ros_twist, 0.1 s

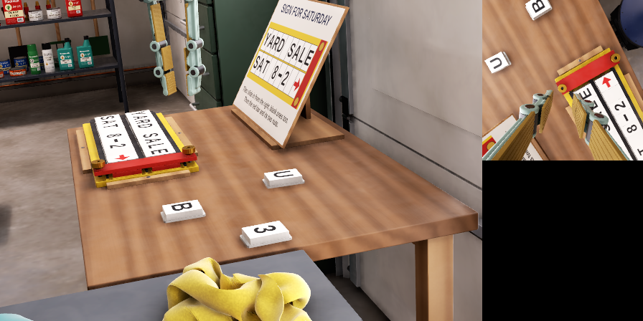R 802 56 176, 0 0 -100, -79 62 0, 40. Camera 587 -1341 456, 21 93 -30, 96 -25 -9

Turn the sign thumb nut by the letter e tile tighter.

finished: true
